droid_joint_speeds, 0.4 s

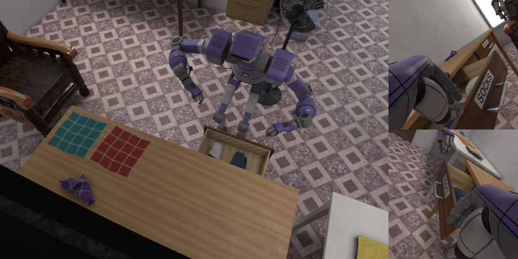R joints 8 67 24 138 -79 65 142, 336 -209 863, 6 16 -99, 33 93 17, 36, tips 15 21 124, 24 72 125, 6 72 125, -10 40 66. L joints 1 35 39 124 106 -69 -61, 357 281 830, 34 -41 -85, -52 67 -53, 6, tips 15 -36 124, 24 -57 125, 6 -57 125, -10 -40 66. Torso joints 326. Base. Camera 1272 197 2184, -47 -21 -86, -43 90 1

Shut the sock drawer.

[0.00, 0.00, 0.00, 0.00, 0.00, 0.00, 0.00, 0.63, 0.000, 0.000, 0.000, 0.000, 0.000, 0.000, 0.000, 0.000, 0.000, 0.000, 0.000, 0.000, -0.08, -0.47, -0.08, -0.10, 0.02, 0.13, -0.41, 0.94, 0.000, 0.000, 0.000, 0.000, 0.000, 0.000, 0.000, 0.000, 0.000, 0.000, 0.000, 0.000, 0.000, 0.000, 0.000, 0.000]
